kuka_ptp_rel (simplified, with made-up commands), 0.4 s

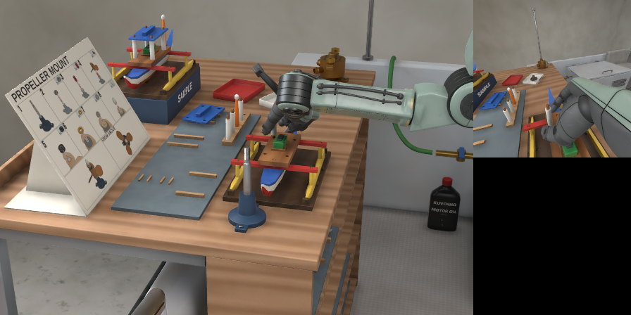R joints -19 6 90 -55 -92 137, 594 -40 112, 60 -25 -76, -33 -94 5, 20, tips 19 28 149, 20 84 150, 8 52 88, -13 48 79. Torso joints 775. Base. Camera -31 1499 804, 39 -82 -42, -91 -42 -1

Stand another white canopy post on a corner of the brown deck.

PTP_REL {A1 0.92, A2 -0.86, A3 12.12, A4 -0.17, A5 -4.11, A6 -10.89}
SET_ring({ring_x 0.0, ring_y 0.0, ring_z 1.1})
